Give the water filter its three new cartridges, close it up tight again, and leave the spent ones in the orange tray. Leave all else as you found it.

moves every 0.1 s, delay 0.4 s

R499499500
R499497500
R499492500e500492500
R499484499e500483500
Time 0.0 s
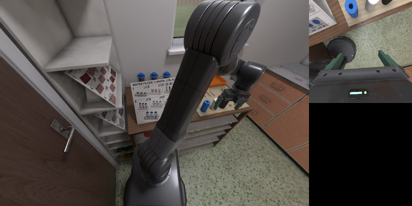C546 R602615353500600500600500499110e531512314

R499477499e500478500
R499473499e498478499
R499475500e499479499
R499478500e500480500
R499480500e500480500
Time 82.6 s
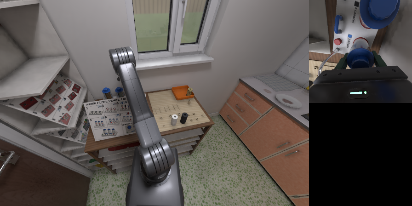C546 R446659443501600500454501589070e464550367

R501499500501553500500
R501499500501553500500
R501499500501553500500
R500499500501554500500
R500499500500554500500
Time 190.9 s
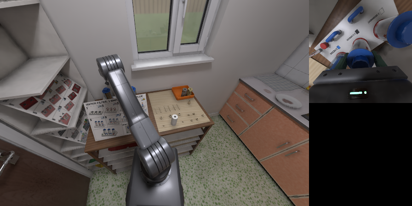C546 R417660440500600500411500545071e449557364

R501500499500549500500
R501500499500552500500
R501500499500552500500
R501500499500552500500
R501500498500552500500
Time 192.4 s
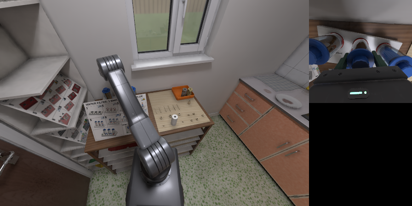C546 R417660440500600500596500528071e449558364

R500500497500552500500
R500500497500553500500
R500500497500553500500
R499500498500552500500
R499500498500552500500
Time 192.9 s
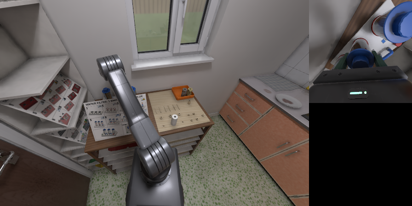C546 R418660440500600500576500435071e449558364

R499500498500550500500
R499500498500542500500
R499500498500532500514
R499500499500517500510
R499500499500505500500
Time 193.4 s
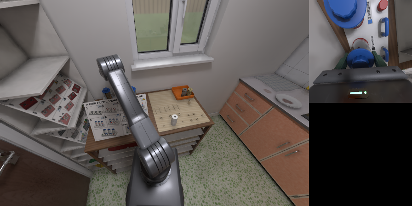C546 R418660440500600500486500401071e449558364

hold
hold
hold
hold
hold
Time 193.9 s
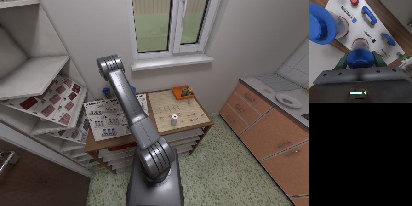C546 R417661440500600500441500419078e449558364

hold
R501499499500485500500
R501499499500468500500
R501499499500457501500
R501499499500451501500
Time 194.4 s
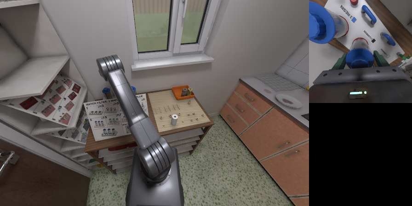C546 R417661440500600500442500419081e449558364

R501498499500449500500
R501498499500448500500
R501499499500448500500
R501499499500448500500
R501499499500447500500
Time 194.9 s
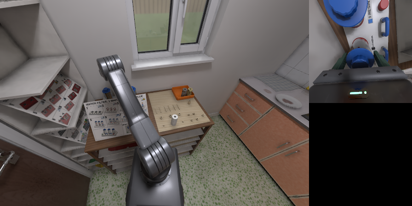C546 R417661440500600500508500400081e449558364

R501499499500447500500
R501499499500448500500
R501499499500448500500
R501499499500448500500
R501498499500448500500
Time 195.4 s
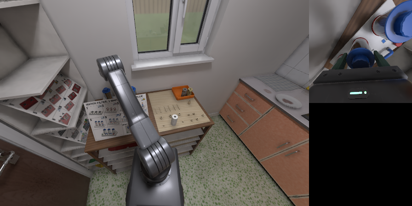C546 R417661440500600500588500452081e449558364

R501498499500448500500
R501499499500448500500
R501499499500448500500
R501499499500448500500
R501499499500448500500
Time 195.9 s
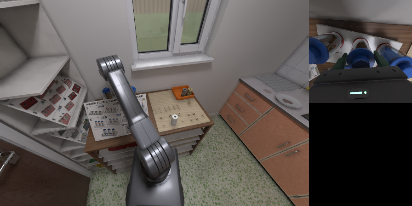C546 R417660440500600500588500547081e449558364

R501499499500448500500
R501499499500447500500
R501498499500447500500
R501498499500448501500
R501499499500450501500
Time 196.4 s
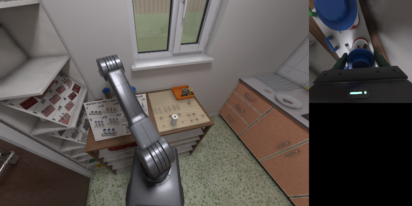C546 R417661440501600500509500600081e449558364

R501499499500458500500
R501499499500468500500
R501499499501483500500
R501499499501495500500
hold
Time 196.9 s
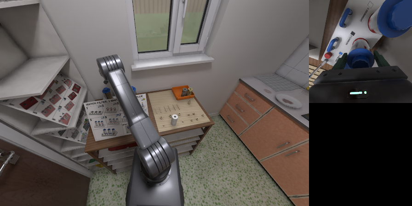C546 R417660440500600500423500564081e449558364

R501499499500500500460
R501499499500500500460
R501499499500500500460
hold
R501499499500500500460
R501499499500500500490
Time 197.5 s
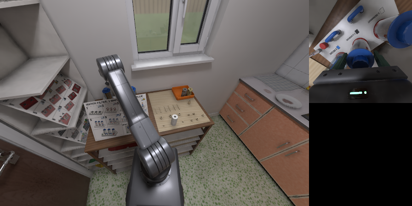C546 R417660440500600500411500545081e449557364

R501499499500503500490
R501499499500515500490
R501499499500530500500
R501499499500541500500
R501499499500548500500
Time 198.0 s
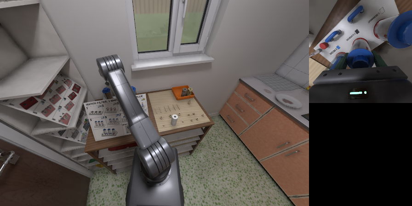C546 R417660440500600500411500546071e449558364

R501499499500550500500
R501499499500551500500
R501499498500551500500
R501499498500551500500
R501499498500551500500
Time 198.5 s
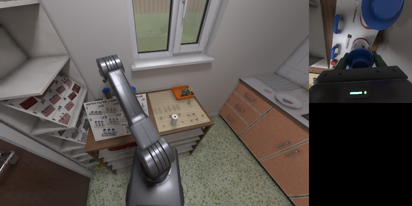C546 R417660440500600500469500595071e449558364

R501499498500551500500
R501499498500551500500
R501499498500551500500
R501499498500551500500
R501499497500551500500
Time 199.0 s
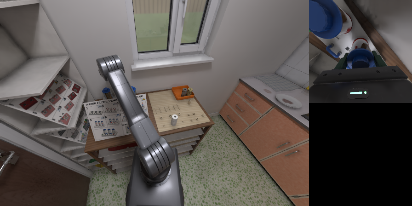C546 R417661440500600500561500579071e449558364

R501499497500551500500
R501499497500551500500
R500499497500551500500
R500499497500551500500
R500499497500551500500
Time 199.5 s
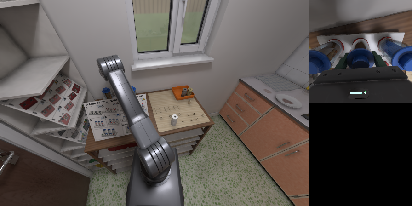C546 R418661440500600500600500504071e449558364

R500499497500550500500
R500499498500543500500
R500499498500535500500
R500499498500530500500
R499499498500527500500
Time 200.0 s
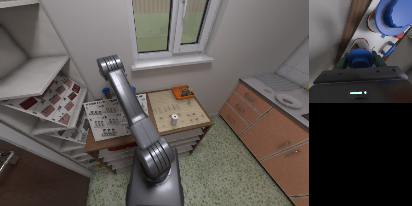C546 R418661440500600500560500420071e449558364

R499499498500523500500
R500499498500522500500
R501499498500519500500
R501499498500515500500
R502499498500510500500
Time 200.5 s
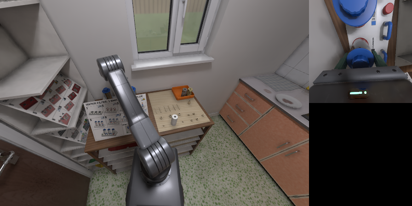C546 R417661440500600500503500400071e449558364

hold
hold
hold
R502499498500503500520
hold
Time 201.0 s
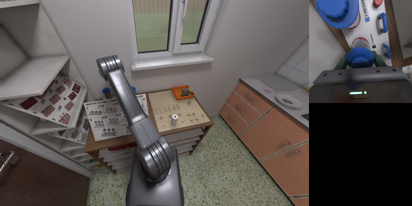C546 R417661440500600500484500401070e449558364

hold
hold
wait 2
R500493499
R501482499
R501468499500501501500
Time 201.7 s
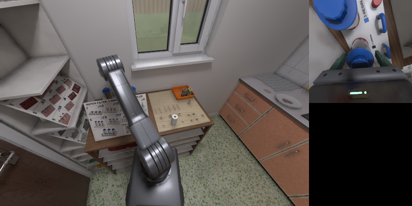C546 R417661440500600500482500402090e449558364

R501455499500503500500
R497450499500505500504
R489453497500505500500
R477464497500504500500
R465478496500504500500
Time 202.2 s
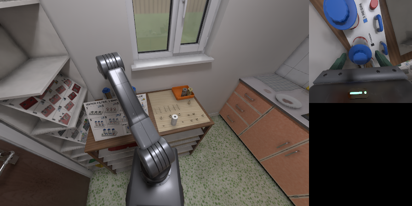C546 R417648440500600500480500402090e451552361

R459496495500505500500
R456511495500505500500
R461517495500504500500
R471515496500504500500
R483508497500504501500
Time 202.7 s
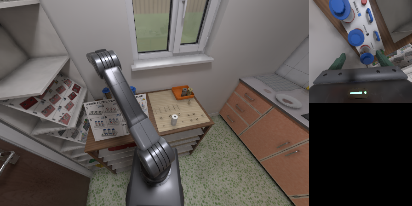C546 R403633438500600500471500404094e445554358

R494503499
R500500499
hold
hold
R501511499
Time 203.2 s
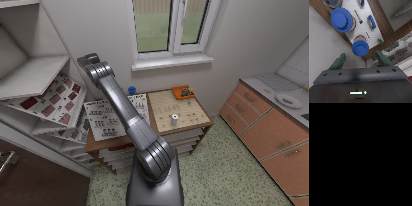C546 R389640437500600500464500407094e437564359

R501524500
R501535500
R501539499
R501533499
R501521499
R501510499
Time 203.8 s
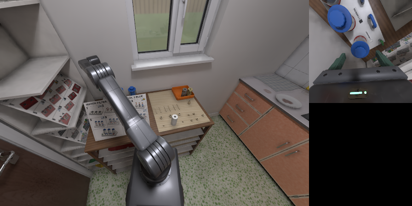C546 R389645437500600500464500407094e437566360

R501502499
hold
R501498499500500500460
R501499499500500500460
R501499499500500500460
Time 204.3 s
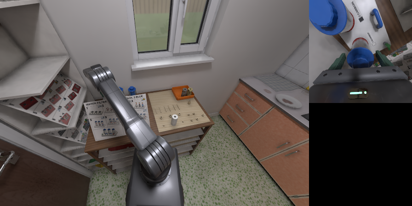C546 R389660437500600500464499407094e435572362

hold
R501498499500500500460
R501499499500500500460
R501499499500497500490
R501499499500484500490
R501498499500469500490
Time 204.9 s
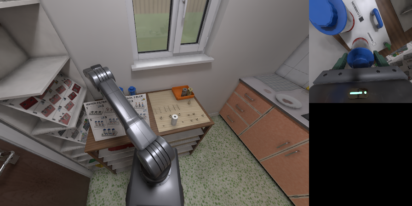C546 R389660437500600500464499407071e435572362

R501498499500457500500
R501498499500449500500
R501498499500447500500
R501498499500447500500
R501498499500447500500
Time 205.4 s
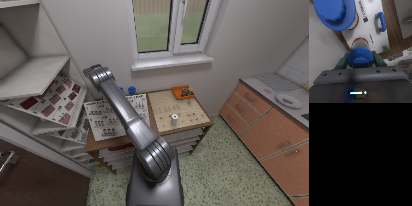C546 R389660437500600499495499400071e435572362

R501498499500447500500
R501498499500447500500
R501498499500447500500
R501498499500447500500
R501498499500447500500
